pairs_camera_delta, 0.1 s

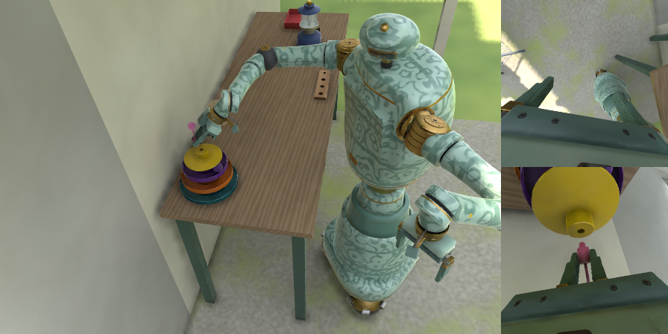R -204 -97 1552, -63 63 45, 20 69 -69, 20. L 415 227 1026, 10 70 71, -56 -55 62, 110. Base. Camera 1246, -10 -70 -71

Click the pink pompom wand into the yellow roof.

R: position x=+12 y=+5 z=+3 rotation rx=+0.0 ry=+0.1 rz=-0.1 grip=-20 | L: position x=+0 y=+0 z=+0 | base forward=+0 left=+0 turn_left=+0.0
